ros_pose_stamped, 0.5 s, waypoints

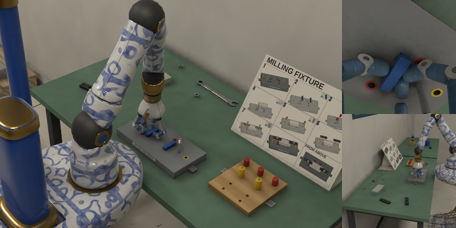R 381 121 31, -1 2 -100, 0 100 2, 15, tips 0 -22 132, 9 9 130, -8 9 131. Base. Camera -577 -969 1196, 56 58 -60, 74 -67 4
pose: {position: {x: 0.3808, y: 0.1210, z: 0.0308}, orientation: {x: 0.001, y: -1.000, z: -0.010, w: 0.005}}
gripper: {position: 0.0145}
thumb: {thumb_x: 0.0000, thumb_y: -0.0217, thumb_z: 0.1317}
index: {index_x: 0.0089, index_y: 0.0085, index_z: 0.1303}
middle: {middle_x: -0.0080, middle_y: 0.0085, middle_z: 0.1309}
base: {forward: 0.0000, left: 0.0000, turn_left: 0.000}

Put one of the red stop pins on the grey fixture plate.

pose: {position: {x: 0.3820, y: 0.1184, z: 0.0456}, orientation: {x: 0.002, y: -1.000, z: -0.010, w: 0.004}}
gripper: {position: 0.0354}
thumb: {thumb_x: 0.0000, thumb_y: -0.0278, thumb_z: 0.1330}
index: {index_x: 0.0239, index_y: 0.0140, index_z: 0.1324}
middle: {middle_x: -0.0244, middle_y: 0.0139, middle_z: 0.1327}
base: {forward: 0.0001, left: -0.0002, turn_left: 0.000}
